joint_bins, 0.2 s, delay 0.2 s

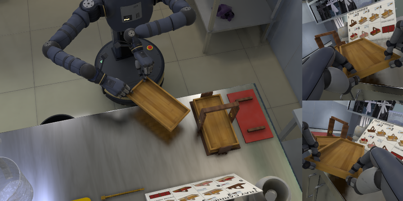R joints 91 55 -72 86 112 -45 1, 642 -186 967, 16 56 -81, 80 41 44, 0, tips 16 41 123, 16 58 126, 6 45 63, -10 43 56, -22 42 51. L joints 109 2 -92 92 42 -95 118, 598 -101 967, 55 -19 -81, -80 -41 -45, 0, tips 17 -40 123, 16 -57 125, 6 -45 63, -10 -43 56, -22 -42 51. Torso joints 465. Base. Camera 1462 -403 2396, -45 18 -87, 35 94 1

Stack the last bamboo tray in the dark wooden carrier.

142 125 113 164 47 126 229 0 128 128 128 128 128 128 128 128 128 128 128 128 128 128 128 128 164 128 158 125 153 114 0 128 128 128 128 128 128 128 128 128 128 128 128 128 128 128 128 128 128 128
